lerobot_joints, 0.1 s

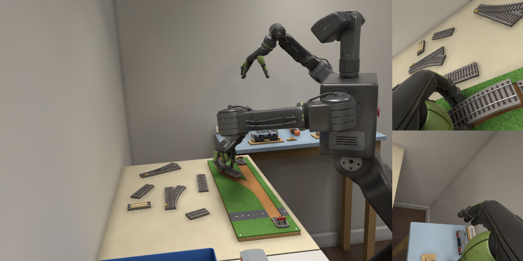R joints 103 68 -57 101 -97 101 -150, 451 -371 360, 0 0 -100, 100 0 0, 96, tips 15 -12 123, 21 106 124, 4 106 125, -13 107 122, -28 104 102. L joints 85 9 -98 97 57 -106 131, 472 24 47, 0 0 -100, -71 -71 0, 33, tips 15 -21 124, 23 -68 125, 6 -69 125, -11 -42 56, -22 -42 51. Torso joints 410. Base. Camera -38 1366 572, 41 -88 -25, -91 -41 -7
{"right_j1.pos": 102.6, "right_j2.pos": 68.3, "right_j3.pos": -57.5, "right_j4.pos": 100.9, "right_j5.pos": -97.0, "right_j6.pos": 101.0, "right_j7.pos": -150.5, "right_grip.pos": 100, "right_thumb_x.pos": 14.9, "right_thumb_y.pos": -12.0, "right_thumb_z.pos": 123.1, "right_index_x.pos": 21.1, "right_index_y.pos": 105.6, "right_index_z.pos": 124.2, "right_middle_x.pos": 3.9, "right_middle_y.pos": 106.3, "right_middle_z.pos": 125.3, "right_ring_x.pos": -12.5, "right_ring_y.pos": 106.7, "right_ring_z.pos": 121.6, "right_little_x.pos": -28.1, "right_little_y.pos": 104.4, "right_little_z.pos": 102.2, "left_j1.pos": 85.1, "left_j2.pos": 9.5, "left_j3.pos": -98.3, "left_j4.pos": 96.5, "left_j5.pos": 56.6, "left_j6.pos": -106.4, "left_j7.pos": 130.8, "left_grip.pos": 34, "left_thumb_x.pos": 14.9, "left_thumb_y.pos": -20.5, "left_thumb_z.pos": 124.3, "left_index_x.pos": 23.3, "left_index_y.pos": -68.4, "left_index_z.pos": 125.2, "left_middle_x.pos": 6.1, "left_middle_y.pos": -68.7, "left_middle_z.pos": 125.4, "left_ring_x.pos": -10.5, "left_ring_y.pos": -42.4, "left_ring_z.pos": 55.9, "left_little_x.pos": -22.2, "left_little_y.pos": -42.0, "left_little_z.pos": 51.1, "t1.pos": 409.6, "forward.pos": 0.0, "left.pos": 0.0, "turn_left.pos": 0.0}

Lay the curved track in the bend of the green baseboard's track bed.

{"right_j1.pos": 102.6, "right_j2.pos": 68.3, "right_j3.pos": -57.5, "right_j4.pos": 100.9, "right_j5.pos": -97.0, "right_j6.pos": 101.0, "right_j7.pos": -150.5, "right_grip.pos": 100, "right_thumb_x.pos": 14.9, "right_thumb_y.pos": -12.0, "right_thumb_z.pos": 123.1, "right_index_x.pos": 21.1, "right_index_y.pos": 105.6, "right_index_z.pos": 124.2, "right_middle_x.pos": 3.9, "right_middle_y.pos": 106.3, "right_middle_z.pos": 125.3, "right_ring_x.pos": -12.6, "right_ring_y.pos": 106.7, "right_ring_z.pos": 121.6, "right_little_x.pos": -28.2, "right_little_y.pos": 104.3, "right_little_z.pos": 102.2, "left_j1.pos": 85.0, "left_j2.pos": 9.3, "left_j3.pos": -98.3, "left_j4.pos": 96.0, "left_j5.pos": 56.5, "left_j6.pos": -106.3, "left_j7.pos": 130.5, "left_grip.pos": 19, "left_thumb_x.pos": 16.1, "left_thumb_y.pos": -32.8, "left_thumb_z.pos": 122.0, "left_index_x.pos": 22.8, "left_index_y.pos": -62.0, "left_index_z.pos": 124.5, "left_middle_x.pos": 5.6, "left_middle_y.pos": -62.3, "left_middle_z.pos": 123.5, "left_ring_x.pos": -10.7, "left_ring_y.pos": -42.6, "left_ring_z.pos": 55.5, "left_little_x.pos": -21.5, "left_little_y.pos": -41.2, "left_little_z.pos": 51.0, "t1.pos": 409.6, "forward.pos": 0.1, "left.pos": -0.1, "turn_left.pos": 0.0}
